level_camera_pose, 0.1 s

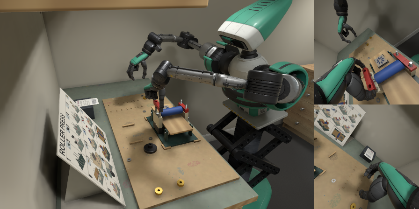R -100 431 1117, 1 100 0, -94 1 -35, 44, tips 15 17 125, 23 76 125, 6 76 125, -10 40 66, -21 39 60. L 7 458 848, 3 100 1, 35 0 -94, 47, tips 15 -5 124, 14 -88 124, 6 -45 62, -10 -42 56, -22 -42 51. Base. Camera 1415, 0 47 88, 100 -1 0
R475608529501600500406501465044t500500500i500500500m500500500r500500500l500500500 L502615462503600501535500406047t500500500i500500500m500500500r500500500l500500500 B500500500

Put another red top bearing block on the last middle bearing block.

L502616462503600501535500406031t501479498i502520499r500501501
